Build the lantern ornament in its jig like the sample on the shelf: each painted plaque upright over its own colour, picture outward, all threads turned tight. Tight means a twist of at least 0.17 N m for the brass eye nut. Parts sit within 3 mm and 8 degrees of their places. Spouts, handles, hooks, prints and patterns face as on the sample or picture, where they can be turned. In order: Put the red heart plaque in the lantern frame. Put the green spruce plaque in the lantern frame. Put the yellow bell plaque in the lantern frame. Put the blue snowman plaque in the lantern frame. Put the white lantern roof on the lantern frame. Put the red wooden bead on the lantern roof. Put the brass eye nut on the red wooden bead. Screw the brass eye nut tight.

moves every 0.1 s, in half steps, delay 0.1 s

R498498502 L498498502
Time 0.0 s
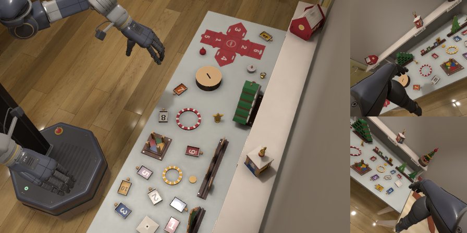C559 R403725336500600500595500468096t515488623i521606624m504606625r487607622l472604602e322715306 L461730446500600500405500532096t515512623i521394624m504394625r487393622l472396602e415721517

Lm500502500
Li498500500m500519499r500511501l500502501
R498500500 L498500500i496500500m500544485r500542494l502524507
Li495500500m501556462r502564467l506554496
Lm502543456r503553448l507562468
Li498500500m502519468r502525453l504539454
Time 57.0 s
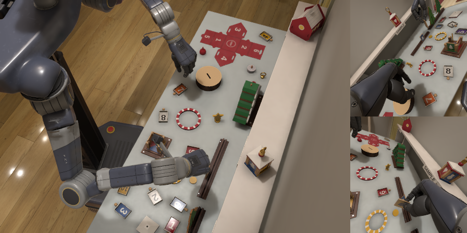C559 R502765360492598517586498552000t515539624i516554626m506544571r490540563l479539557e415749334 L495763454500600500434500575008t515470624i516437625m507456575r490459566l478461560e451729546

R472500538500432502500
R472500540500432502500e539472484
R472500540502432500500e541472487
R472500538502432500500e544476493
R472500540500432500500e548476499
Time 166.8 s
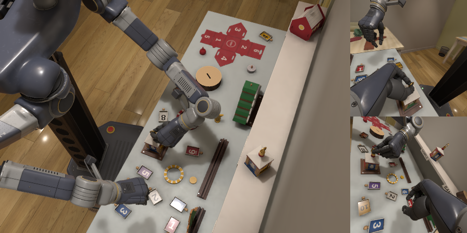C559 R457763333500600500593500536008t515530624i516562625m506544574r490540566l479539560e365677321 L468771393445574538556499583000t517462624i517448625m507455563r490457556l478458551e476742460

Lt500503500i500496500
Lt499507500i499489500m500501502r500501502l500501501
Lt498513500i498481500m500501506r500502503l500502503
L498498502i498486500m500502507r500503504l501502506
Lt498507500m500501507r500501506l500501504
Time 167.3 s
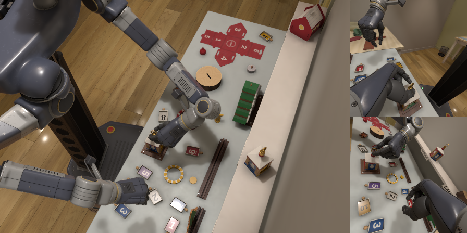C559 R457763333500600500593500536008t515530624i516562625m506544574r490540566l479539560e365677321 L468771393445574538556499583011t516472624i517434625m507456567r490458558l478460553e476742460

Lm500500505r500500504l500500502
Li499500500m500499504r500500502l500500502
Lr500500502
Lr500500502
Lr500500502l501500502
Lr500500502
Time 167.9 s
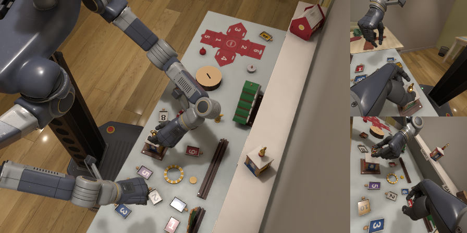C559 R457763333500600500593500536008t515530624i516562625m506544574r490540566l479539560e365677321 L468771393445574538556499583018t515476624i515430625m507456574r490459564l478460558e476742460

L498500502500494500500
L500500504500484500500l500501501
L500500508500468500500
L501500510500448498500
L503500512500430498500
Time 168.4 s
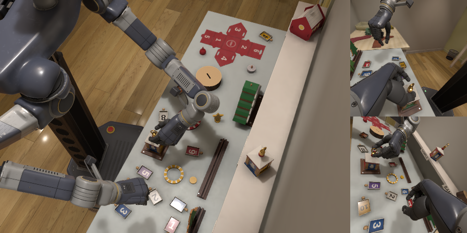C559 R457763333500600500593500536008t515530624i516562625m506544574r490540566l479539560e365677321 L468772393439574528540499592018t515476624i515430625m507456574r490459566l478461560e474746464

L501498514498416500500
L499498514498408500500
L495498514500406500500
L493498512500406500500
L493498510500406500500
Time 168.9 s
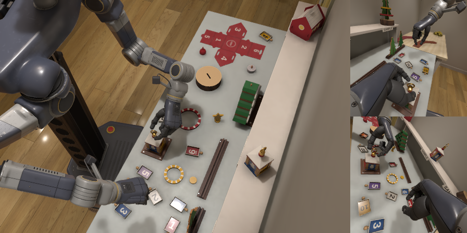C559 R457763333500600500593500536008t515530624i516562625m506544574r490540566l479539560e365677321 L469772394439574473459499591018t515476624i515430625m507456574r490459566l478461560e447765484

L491498511500412500500
L489500509500420498500
L491500509500426498500
L488500507500432500500e431486522
L488500503502434500500e457488513
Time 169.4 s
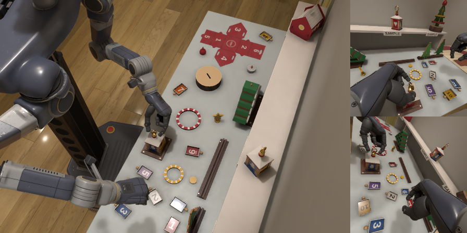C559 R457763333500600500593500536008t515530624i516562625m506544574r490540566l479539560e365677320 L468771395476574437406499535018t515476624i515430625m507456574r490459566l478461560e412766492

L490500501502436500500t500498500i500502500e484494503
L492500500500446498500t500496500i500504500e510504497
L494500502500456498500
L496500502500460500500t500497500i500504500
L496500502500462500500t500497500i500504500
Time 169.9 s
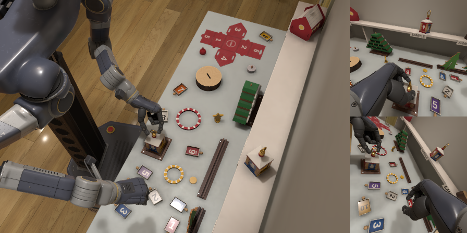C559 R457763333500600500593500536008t515530624i516562625m506544574r490540566l479539560e365677320 L467771395510575434401500484013t515473624i515433625m507456574r490459566l478461560e409766493

L496502504500462500500t500497500i500504500e670506466
L498504504502460500500t500497500i500504500
L494498498500456500500t500497500i501504500
L494496498500454500500t500497500i501504500e576472405
L492496496500462502500t500501500i501505500e520484427
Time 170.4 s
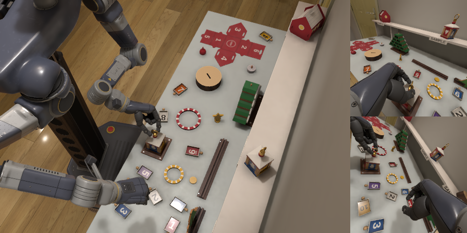C559 R457763333500600500593500536008t515530624i516562625m506544574r490540566l479539560e365677320 L467772395536574443415501447007t515469624i516439625m507456574r490459566l478461560e445765480

L494496496500472502500i500504500e463502456
L494500500500482502500i500505500e449510479
L496502504500492500500i500505500
Li501505500
L500500502500500500500i501505500
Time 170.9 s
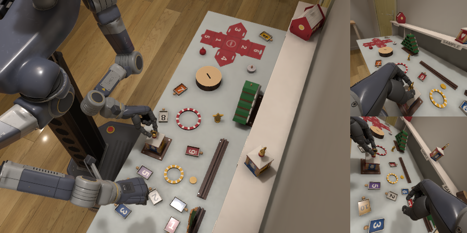C559 R457763333500600500593500536008t515530624i516562625m506544574r490540566l479539560e365677321 L467771395546574451427500432005t515471624i516445626m507456574r490459566l478461560e442764469

L500500502500502500500t500492499i501507498m500500499r500500499l500500499
L500498502500508500500t501486497i502512495m500500497r500500497l501500497
L500498502500516500500t500490498i501507497
L500500504500524500500t500492498i501507497m500500497r500500497l501499497
L500500504500530500500t500491497i502510496m500500497r500500497l501499497
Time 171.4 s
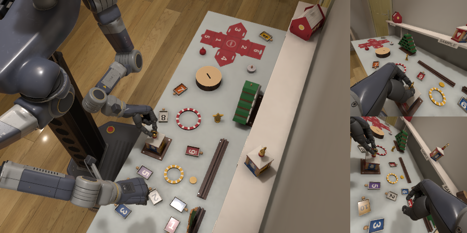C559 R457763333500600500593500536008t515530624i516562625m506544574r490540566l479539560e365677320 L467771395541575448421500438000t516467624i517448625m507456571r490459563l479461557e441765472

L502500504500532500500t500488497i502512495m500500497
L502500502500528500500t499486496i502514494m500500497r500500497l500500498
L500500502498520500500t499484495i503515494m500500497r500500497l500500498
L500500502498512500500t498481494i503517493m500500497l500500498
Lt498480493i503518492m500500497r500499497l500499498
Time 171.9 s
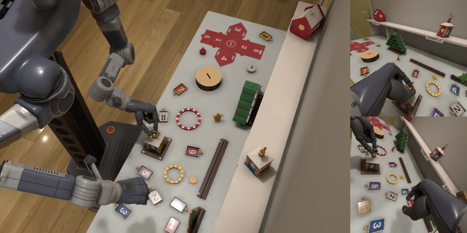C559 R457763333500600500593500536008t515530624i516562625m506544574r490540566l479539560e365677320 L467771395528575440409500458002t518469625i517448626m507456567r490460559l479460554e433767484

Lt497481493m500500497l500499498
Li501519491m500499498
hold
L498498502t497482494m500499499r499499499l500499499
hold
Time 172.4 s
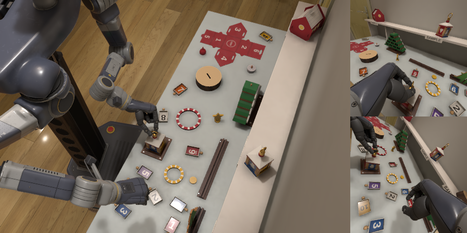C559 R457763333500600500593500536008t515530624i516562625m506544574r490540566l479539560e365677320 L468771395527575439409500459001t517468624i517447626m507455563r490459557l479459551e432768485

Lt500481494
hold
hold
L498500502500502500500
L498500500
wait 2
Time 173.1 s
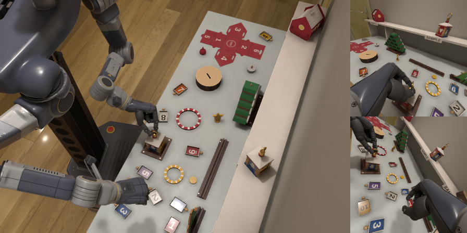C559 R457763333500600500593500536008t515530624i516562625m506544574r490540566l479539560e365677320 L467771395527575439409500459001t517467625i517448626m507455563r490458556l478458551e432768485

Lt500485495i503515494r500499500
Lt500494498i501506498
Lt500501500i499499500r500501500
Lt499502500i498498500r500501500
L498500502t499503500i499497500
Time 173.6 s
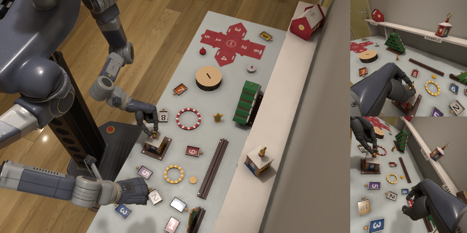C559 R457763333500600500593500536008t515530624i516562625m506544574r490540566l479539560e365677320 L467771395527575439409500459003t518469625i517446626m507455563r490458556l478458551e432768485

Lt499504500i499496500
Lt498510500i498484499m500500502r500502502l500501501
Lt498507500i498481499m500501507r500501506l500502505
Lt499503499i499482498m500501505r500501505l500502504
Lt499500500i500495500m500501507r500500504l501501506
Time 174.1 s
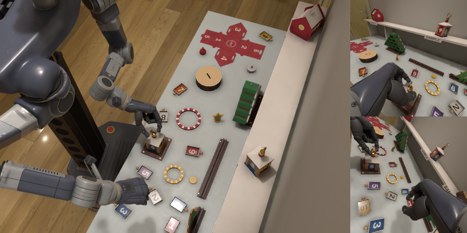C559 R457763333500600500593500536008t515530624i516562625m506544574r490540566l479539560e365677320 L467771395527575439409500460019t516477625i515430625m507456567r490460560l478460553e432768485

Li500502501m499500505r500500502
Lt499500500m499500505r500500502l501500504
Lr500500502l500500502
Lt500499500i500502500m500500502r500500502
Lr500500502l500500501
Lr500500502
hold
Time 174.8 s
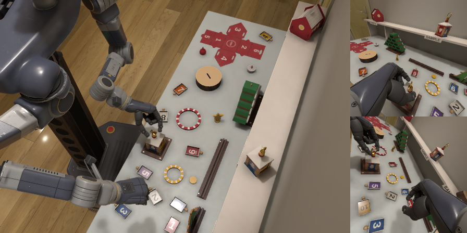C559 R457763333500600500593500536008t515530624i516562625m506544574r490540566l479539560e365677320 L467771395527575439409500460018t515476625i515430626m506456574r490460565l478461560e432768485

hold
hold
L500498504
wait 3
L496500500500492500500
L496500500500482500500
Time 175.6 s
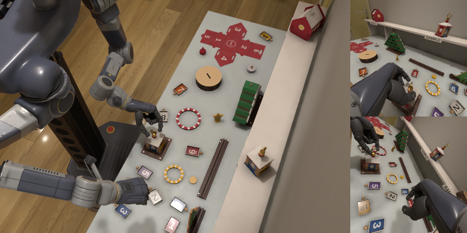C559 R457763333500600500593500536008t515530624i516562625m506544574r490540566l479539560e365677320 L467771395527575439409500459018t515476625i515430626m506456574r490460566l478461560e432768485

L496500498500466500500
L494500498500454500500
L496496498500460498500e518484431
L496494498498470498500e481492455
L496498500498476500500e454500469
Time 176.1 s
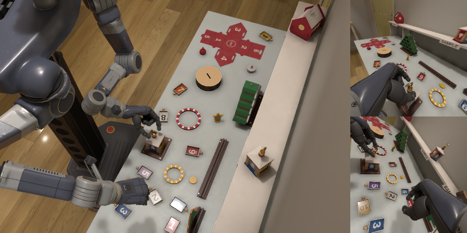C559 R457763333500600500593500536008t515530624i516562625m506544574r490540566l479539560e365677320 L467771394546574451427500432018t515476625i515430626m506456574r490460566l478461560e440765471

L496498500500478500500e442500473
L496500500500478500500t500495500i500506500e440498474
L496502500500480500500e448494475
L498502502500484500500t500495500i500506500e461494480
L498498502t500495500i500506500
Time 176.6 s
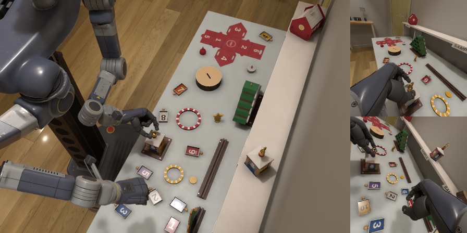C559 R457763333500600500593500536008t515530624i516562625m506544574r490540566l479539560e365677320 L467771394555574461442500418011t515472625i515435626m506456574r490460566l478461560e427764463

L498500502500498500500t500495500i501506500
Lt500495500i501506500
Lt500495500i501506500
Lt500495500i501506500
Lt500495500i501506500
